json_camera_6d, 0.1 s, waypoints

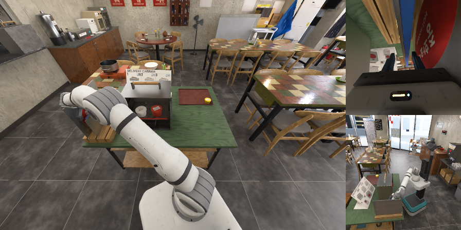R -516 -62 791, -4 4 100, -100 -3 -4, 46. Base. Head -25 45. Camera 713, 0 -71 -71
{"arm": {"position": [-0.516, -0.062, 0.791], "rotation": [-0.032, 0.999, -0.039, -0.999, -0.033, -0.036], "gripper": 0.046}, "base": [0.000, 0.000, 0.000], "head": [-0.437, 0.784]}

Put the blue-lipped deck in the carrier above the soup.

{"arm": {"position": [-0.515, -0.062, 0.790], "rotation": [-0.026, 0.999, -0.032, -0.999, -0.027, -0.033], "gripper": 0.006}, "base": [-0.001, 0.000, 0.000], "head": [-0.435, 0.785]}
